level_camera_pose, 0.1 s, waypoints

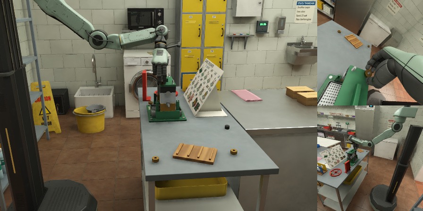R 20 376 1464, 0 100 0, -14 0 -99, 21, tips 12 34 148, 32 74 149, 8 74 151, -14 52 67. Base. Camera 1460, 0 33 94, 100 0 0
R505594616500600500486500401021t500500500i500500500m500500500r500500500 B500500500

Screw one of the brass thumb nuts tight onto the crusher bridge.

R505581617500600500486500401038t505492500i499511500m500511499r500498507
